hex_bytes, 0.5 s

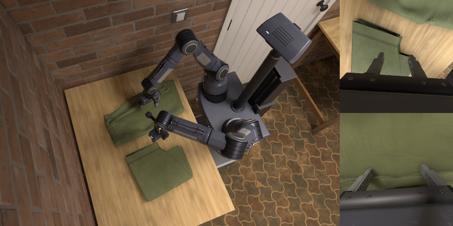R -35 1426 662, 0 100 0, -82 0 -57, 110. L 20 1268 398, -8 100 -3, 75 8 66, 55. Base. Camera 1448, 6 92 39, 100 -6 0

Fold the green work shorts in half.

6897B77F880080080000D800800800800800800801800800800
